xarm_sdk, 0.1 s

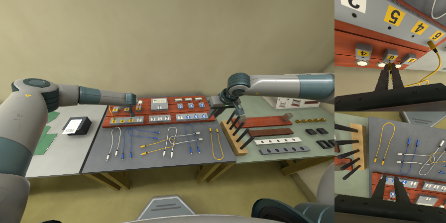R 544 -304 198, 26 0 -97, 0 100 0, 26. L 789 260 91, 61 36 -70, -50 87 1, 11. Base. Camera 136 -7 687, 68 -5 -73, -8 -100 0
right.set_servo_cartesian([544.4, -303.5, 198.2, 180.0, 15.0, -180.0])
right.set_gripper_position(175)
left.set_servo_cartesian([788.6, 259.8, 90.6, 179.0, 45.3, -151.0])
left.set_gripper_position(70)
base.move(0.0, 0.0, 0.0)

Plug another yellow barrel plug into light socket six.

right.set_servo_cartesian([544.5, -303.6, 198.1, 180.0, 15.0, -180.0])
left.set_servo_cartesian([789.8, 260.1, 82.5, 179.0, 45.3, -151.0])
left.set_gripper_position(0)
base.move(0.0, -0.1, 0.0)
